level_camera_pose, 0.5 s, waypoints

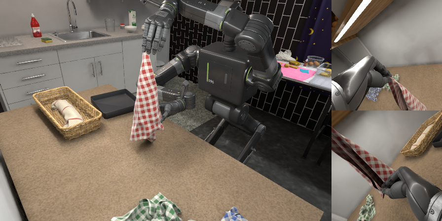R -13 462 729, -17 10 -98, -99 0 17, 0, tips 14 38 125, 22 49 125, 4 48 126, -13 47 122, -28 49 109. L -57 175 709, -26 91 -31, 21 37 91, 0, tips 14 -41 125, 22 -50 126, 4 -50 126, -13 -47 122, -28 -49 109. Base. Camera 603, 2 50 87, 100 -4 0
R497616432483510402401500517000t500500500i500500500m500500500r500500500l500500500 L486544427474591469521537591000t500500500i500500500m500500500r500500500l500500500 B500500500

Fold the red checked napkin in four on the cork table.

R501611435489522403401492510000t502519493i498492497m500494497r500501500 L493540418471591472531537587000t503484494i499510496m500505498l500499500 B500499500
